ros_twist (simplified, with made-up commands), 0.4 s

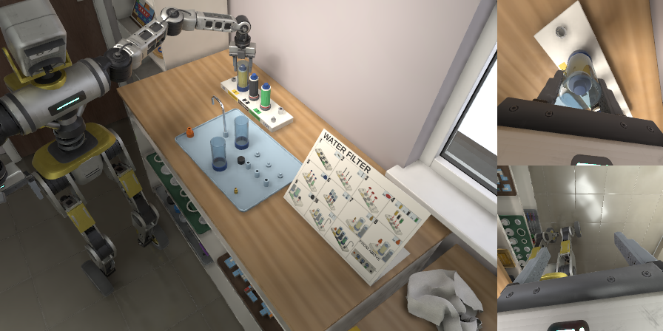R 288 -282 298, 0 0 -100, 0 -100 0, 110. L 130 761 142, 0 0 -100, 83 56 0, 56. Base. Camera 1129 -305 1111, -45 50 -74, 74 67 0

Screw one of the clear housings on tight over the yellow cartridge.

right_twist: {linear: {x: 0.000, y: 0.000, z: 0.000}, angular: {x: 0.00, y: 0.00, z: 0.00}}
right_gripper: {position: 0.110}
left_twist: {linear: {x: 0.000, y: 0.001, z: -0.001}, angular: {x: 0.00, y: 0.00, z: -2.00}}
left_gripper: {position: 0.050}
cmd_vel: {linear: {x: 0.000, y: 0.000}, angular: {z: 0.000}}
